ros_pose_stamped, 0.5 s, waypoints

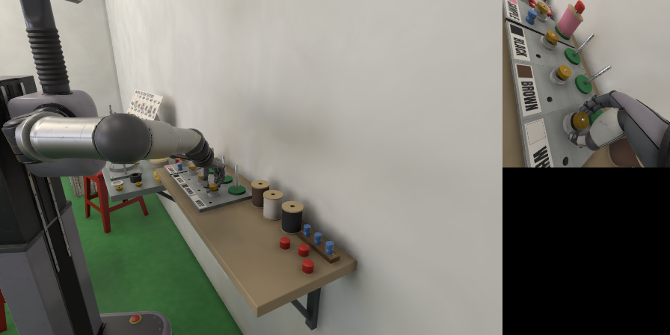R 431 44 43, -1 0 -100, 58 82 -1, 34, tips 12 16 104, 20 63 106, 6 62 105, -8 34 55. Base. Camera 491 -835 462, 7 92 -38, 100 -7 -1
pose: {position: {x: 0.4311, y: 0.0440, z: 0.0433}, orientation: {x: -0.304, y: -0.953, z: 0.002, w: 0.003}}
gripper: {position: 0.0340}
thumb: {thumb_x: 0.0123, thumb_y: 0.0161, thumb_z: 0.1042}
index: {index_x: 0.0203, index_y: 0.0629, index_z: 0.1058}
middle: {middle_x: 0.0057, middle_y: 0.0624, middle_z: 0.1051}
ring: {ring_x: -0.0082, ring_y: 0.0336, ring_z: 0.0551}
base: {forward: 0.0000, left: 0.0000, turn_left: 0.000}

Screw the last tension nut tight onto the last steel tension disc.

pose: {position: {x: 0.4328, y: 0.0451, z: 0.0443}, orientation: {x: -0.220, y: -0.975, z: -0.001, w: 0.001}}
gripper: {position: 0.0338}
thumb: {thumb_x: 0.0125, thumb_y: 0.0160, thumb_z: 0.1042}
index: {index_x: 0.0203, index_y: 0.0628, index_z: 0.1058}
middle: {middle_x: 0.0057, middle_y: 0.0625, middle_z: 0.1050}
ring: {ring_x: -0.0082, ring_y: 0.0339, ring_z: 0.0550}
